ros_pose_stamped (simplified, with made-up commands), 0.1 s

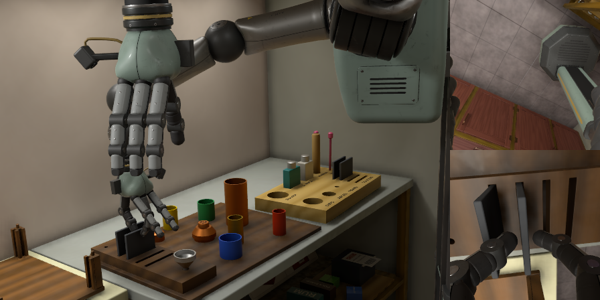R 609 -81 99, -7 3 -100, -89 45 7, 14, tips 0 -17 145, 23 103 129, 0 15 147, -23 102 130. L 334 450 432, 0 0 -100, 0 -100 0, 126, tips 0 76 145, 23 -74 147, 0 -74 147, -23 -74 147. Base. Camera 70 1122 599, 25 -94 -24, -97 -24 -5
right_pose: {position: {x: 0.6086, y: -0.0809, z: 0.0993}, orientation: {x: 0.523, y: -0.851, z: -0.028, w: 0.022}}
right_gripper: {position: 0.0141}
right_thumb: {thumb_x: 0.0000, thumb_y: -0.0165, thumb_z: 0.1446}
right_index: {index_x: 0.0230, index_y: 0.1026, index_z: 0.1292}
right_middle: {middle_x: 0.0000, middle_y: 0.0153, middle_z: 0.1468}
right_ring: {ring_x: -0.0230, ring_y: 0.1020, ring_z: 0.1295}
left_pose: {position: {x: 0.3339, y: 0.4504, z: 0.4319}, orientation: {x: 1.000, y: 0.000, z: -0.001, w: 0.001}}
left_gripper: {position: 0.1261}
left_thumb: {thumb_x: 0.0000, thumb_y: 0.0757, thumb_z: 0.1449}
left_index: {index_x: 0.0230, index_y: -0.0741, index_z: 0.1465}
left_middle: {middle_x: 0.0000, middle_y: -0.0741, middle_z: 0.1465}
left_ring: {ring_x: -0.0230, ring_y: -0.0741, ring_z: 0.1465}
base: {forward: 0.0000, left: 0.0000, turn_left: 0.000}

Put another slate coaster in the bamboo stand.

right_pose: {position: {x: 0.6083, y: -0.0819, z: 0.0993}, orientation: {x: 0.523, y: -0.851, z: -0.028, w: 0.022}}
right_gripper: {position: 0.0144}
right_thumb: {thumb_x: 0.0000, thumb_y: -0.0169, thumb_z: 0.1442}
right_index: {index_x: 0.0230, index_y: 0.1027, index_z: 0.1294}
right_middle: {middle_x: 0.0000, middle_y: 0.0151, middle_z: 0.1469}
right_ring: {ring_x: -0.0230, ring_y: 0.1016, ring_z: 0.1299}
left_pose: {position: {x: 0.3339, y: 0.4507, z: 0.4318}, orientation: {x: 1.000, y: 0.000, z: -0.001, w: 0.001}}
